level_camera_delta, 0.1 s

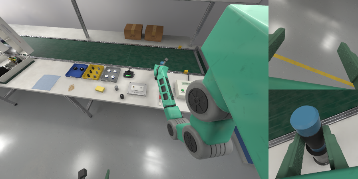R 256 593 678, 28 52 81, 95 -1 -32, 34. L -193 634 -83, -6 92 40, 100 6 1, 104. Base. Camera 749, 0 82 57, 100 0 0

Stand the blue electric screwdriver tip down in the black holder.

R500508499500500500467 B500500500
